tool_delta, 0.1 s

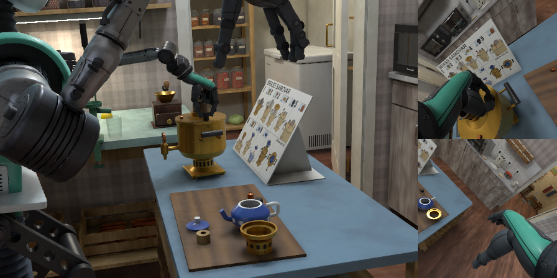R 65 79 752, 0 100 0, 91 -1 42, 96, tips 15 -12 123, 21 106 124, 4 106 125, -13 107 122, -28 104 102. L -26 327 1535, 1 100 0, -95 1 -30, 9, tips 15 -30 124, 15 -64 125, 6 -45 63, -10 -42 57, -22 -41 51. Base. Camera 546, -1 26 97, 100 5 0

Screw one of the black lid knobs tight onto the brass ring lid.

R500500500 L500500499500500500491t501499499i501501499m500500501r500500501l500500501 B500500500
